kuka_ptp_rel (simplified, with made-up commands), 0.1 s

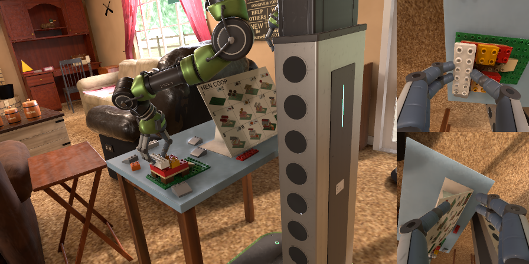R joints 56 -10 131 43 -111 114, 300 -419 342, 0 0 -100, -86 -50 0, 42, tips 0 -30 145, 12 30 146, -12 29 147. L joints 38 -18 94 28 -101 50, 275 312 87, 0 5 -100, -3 -100 -5, 25, tips 0 20 144, 12 -21 146, -12 -22 147. Torso joints 796. Base. Camera -513 735 462, 75 -58 -33, -64 -76 -13

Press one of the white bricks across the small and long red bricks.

R: GRIP(42.6)
L: PTP_REL {A1 -0.23, A2 -0.05, A3 -0.24, A4 0.16, A5 0.46, A6 0.28}
L: GRIP(10.0)
